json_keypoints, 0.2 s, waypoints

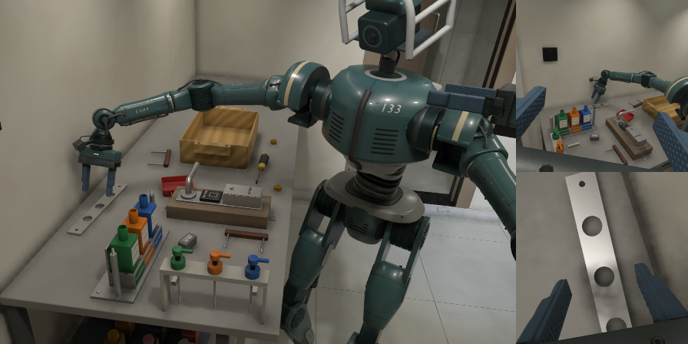R 457 -644 67, 33 14 -93, 41 -91 1, 66. L 398 226 554, 5 -100 -7, -99 -4 -14, 110. Base. Camera 1091 368 748, -72 -50 -47, -59 80 6
{"right": {"points": [417.5, -660.7, 178.9, 439.6, -605.2, 66.3, 474.3, -683.5, 67.1]}, "left": {"points": [392.3, 345.1, 562.3, 333.5, 223.2, 544.9, 462.2, 227.9, 562.9]}, "base": [0.0, 0.0, 0.000]}

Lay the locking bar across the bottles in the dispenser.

{"right": {"points": [419.3, -661.3, 159.5, 439.8, -604.8, 47.2, 475.6, -682.6, 47.3]}, "base": [0.0, 0.1, 0.000]}
